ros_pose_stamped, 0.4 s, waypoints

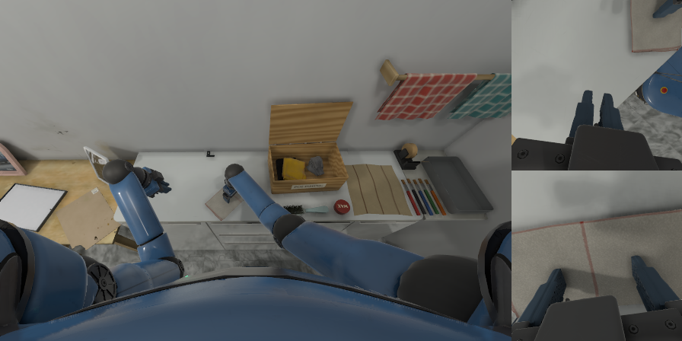R 510 107 16, 9 11 -99, 77 -64 0, 88. L 451 358 189, 26 -18 -95, -82 -56 -12, 13. Base. Head 0 58. Camera 99 0 882, 53 0 -85, 0 -100 0
right_pose: {position: {x: 0.5101, y: 0.1071, z: 0.0157}, orientation: {x: -0.904, y: -0.422, z: -0.064, w: 0.031}}
right_gripper: {position: 0.0875}
left_pose: {position: {x: 0.4510, y: 0.3579, z: 0.1891}, orientation: {x: 0.868, y: -0.471, z: 0.157, w: 0.016}}
left_gripper: {position: 0.0129}
base: {forward: 0.0000, left: 0.0000, turn_left: 0.000}
head: {pan: 0.002, tilt: 1.011}

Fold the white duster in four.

right_pose: {position: {x: 0.5024, y: 0.0895, z: 0.0135}, orientation: {x: -0.781, y: -0.621, z: -0.056, w: 0.043}}
right_gripper: {position: 0.0876}
left_pose: {position: {x: 0.4514, y: 0.3579, z: 0.1888}, orientation: {x: 0.868, y: -0.472, z: 0.156, w: 0.016}}
base: {forward: 0.0000, left: -0.0001, turn_left: 0.000}
